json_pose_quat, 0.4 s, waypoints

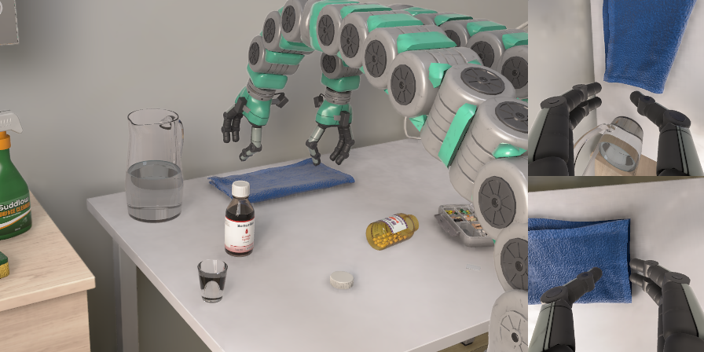R 859 -264 44, 10 1 -99, -18 -98 -3, 39, tips 0 -28 145, 12 27 147, -12 28 147. L 898 -16 117, 42 0 -91, -90 16 -42, 40, tips 0 29 146, 12 -28 146, -12 -28 146. Camera -219 951 656, 67 -63 -38, -67 -74 4
{"right": {"position": [0.859, -0.264, 0.044], "rotation": [0.011, -0.994, 0.093, -0.050], "gripper": 0.039, "thumb": [0.000, -0.028, 0.145], "index": [0.012, 0.027, 0.147], "middle": [-0.012, 0.028, 0.147]}, "left": {"position": [0.898, -0.016, 0.117], "rotation": [0.163, -0.635, 0.742, -0.140], "gripper": 0.040, "thumb": [0.000, 0.029, 0.146], "index": [0.012, -0.028, 0.146], "middle": [-0.012, -0.028, 0.146]}}

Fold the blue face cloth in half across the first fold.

{"right": {"position": [0.858, -0.263, 0.018], "rotation": [0.021, -0.994, 0.089, -0.054], "thumb": [0.000, -0.029, 0.145], "index": [0.012, 0.028, 0.147], "middle": [-0.012, 0.027, 0.147]}, "left": {"rotation": [0.165, -0.633, 0.743, -0.142], "thumb": [0.000, 0.029, 0.145]}}
